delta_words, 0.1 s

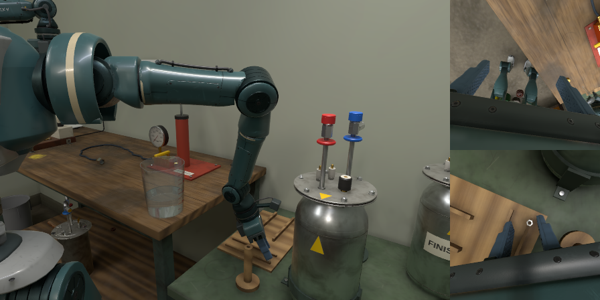R 119 524 735, 43 90 -2, 0 -2 -100, 38. L -549 56 982, 0 100 0, 99 0 11, 110. Base. Camera 1231, 0 29 96, 100 0 0

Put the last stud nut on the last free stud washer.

R right 4 down 3 near 4 cw 1 close 14 B500500500
